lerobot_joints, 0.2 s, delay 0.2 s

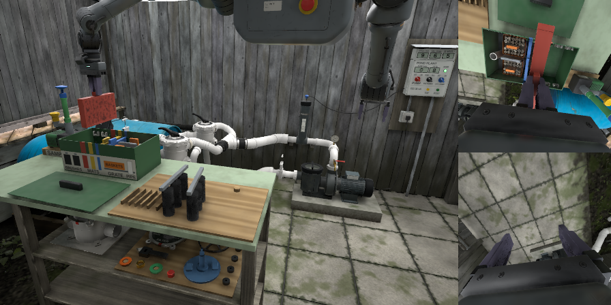R joints 27 2 3 72 -1 -99 -3, 582 -279 1080, 0 0 -100, 0 100 0, 94. L joints -35 107 -100 69 52 28 127, -61 807 1194, 0 0 -100, -18 98 0, 11. Torso joints 708. Base. Camera -906 -222 1373, 85 40 -35, 43 -90 2
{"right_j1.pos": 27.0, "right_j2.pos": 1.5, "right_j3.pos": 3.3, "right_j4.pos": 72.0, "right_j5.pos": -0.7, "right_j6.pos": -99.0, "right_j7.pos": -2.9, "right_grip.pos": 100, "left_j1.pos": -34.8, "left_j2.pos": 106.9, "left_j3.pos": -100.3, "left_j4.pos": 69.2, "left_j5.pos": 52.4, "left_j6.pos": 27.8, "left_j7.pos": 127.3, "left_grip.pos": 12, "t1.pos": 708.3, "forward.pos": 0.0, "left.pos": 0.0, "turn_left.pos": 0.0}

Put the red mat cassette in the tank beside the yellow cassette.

{"right_j1.pos": 26.9, "right_j2.pos": 1.5, "right_j3.pos": 3.3, "right_j4.pos": 72.0, "right_j5.pos": -0.7, "right_j6.pos": -99.0, "right_j7.pos": -2.9, "right_grip.pos": 100, "left_j1.pos": -27.2, "left_j2.pos": 100.9, "left_j3.pos": -105.7, "left_j4.pos": 52.1, "left_j5.pos": 55.7, "left_j6.pos": 34.9, "left_j7.pos": 136.5, "left_grip.pos": 8, "t1.pos": 708.4, "forward.pos": 0.0, "left.pos": -0.1, "turn_left.pos": 0.0}
